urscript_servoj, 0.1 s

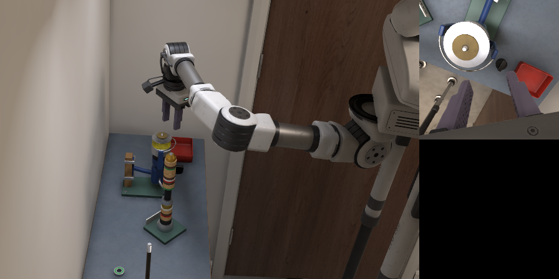R joints -27 100 88 89 80 92 69, 769 -174 232, 0 0 -100, 75 -67 0, 44. Torso joints 658. Camera 544 1287 1189, 6 -82 -56, -98 -14 10
servoj([-0.4700, 1.7373, 1.5443, 1.5579, 1.4041, 1.5987, 1.2077])
rq_move(153)
set_torso([0.658])

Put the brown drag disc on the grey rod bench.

servoj([-0.5084, 1.7557, 1.4927, 1.5269, 1.3880, 1.6551, 1.6329])
